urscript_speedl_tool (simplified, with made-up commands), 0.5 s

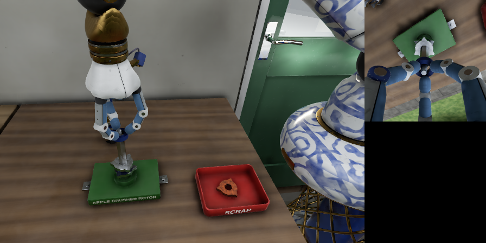R -110 303 363, 0 100 -1, 61 0 -79, 19, tips 0 -17 146, 15 8 145, -15 8 145. Base. Camera 478, 3 61 79, 100 -6 0

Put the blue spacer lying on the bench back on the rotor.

speedl(in_tool([0.000, -0.001, 0.109, 0.00, 0.00, 0.00]), a=5)
rq_move(248)
set_thumb([0.000, 0.000, 0.000])
set_index([0.000, 0.000, 0.000])
set_middle([0.000, 0.000, 0.000])
set_base([0.000, 0.000, 0.000])
